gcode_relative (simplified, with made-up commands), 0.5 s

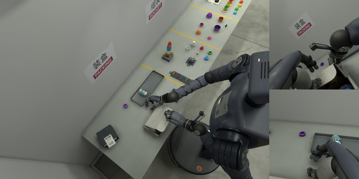R 507 0 841, 20 54 -82, 94 -35 0, 23, tips 15 28 124, 23 66 126, 6 65 125, -10 40 66, -21 39 59. L 344 50 972, 53 -9 -84, -83 14 -54, 23, tips 15 -28 125, 24 -66 125, 6 -65 125, -10 -40 66, -22 -39 59. Camera 328 412 2030, 26 -38 -89, -90 -42 -9

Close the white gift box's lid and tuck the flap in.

T1 G91 G1 X-8.5 Y1.2 Z0.1 A0.0 B0.0 C0.0 S13.4
T1 M100 (thumb) -0.6 4.7 0.0
T1 M100 (index) 0.0 -6.0 0.0
T1 M100 (middle) 0.0 -3.8 1.0
T2 G91 G1 X1.8 Y0.5 Z-10.9 A0.0 B0.0 C-0.5 S34.3
T2 M100 (thumb) -0.9 7.3 -0.2
T2 M100 (index) 0.0 -5.0 0.0
T2 M100 (middle) 0.0 -6.0 0.0
